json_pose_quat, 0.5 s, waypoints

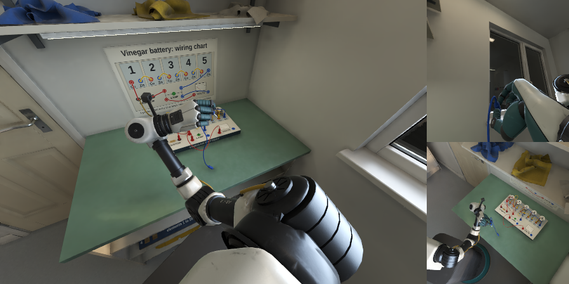R 332 -335 1226, -21 -92 -32, -63 -12 76, 2, tips 17 34 107, 18 57 108, 6 45 64, -10 42 57, -22 42 51. Base. Head -45 45. Camera 58 -60 1483, 49 -50 -72, -71 -71 1
{"arm": {"position": [0.332, -0.335, 1.226], "rotation": [0.570, 0.739, -0.339, 0.117], "gripper": 0.002, "thumb": [0.017, 0.034, 0.107], "index": [0.018, 0.057, 0.108], "middle": [0.006, 0.045, 0.064], "ring": [-0.010, 0.042, 0.057], "little": [-0.022, 0.042, 0.051]}, "base": [0.000, 0.000, 0.000], "head": [-0.783, 0.785]}

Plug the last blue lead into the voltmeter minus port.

{"arm": {"gripper": 0.000, "thumb": [0.018, 0.039, 0.104], "index": [0.019, 0.053, 0.106], "middle": [0.006, 0.045, 0.063], "ring": [-0.010, 0.042, 0.056], "little": [-0.021, 0.042, 0.051]}}
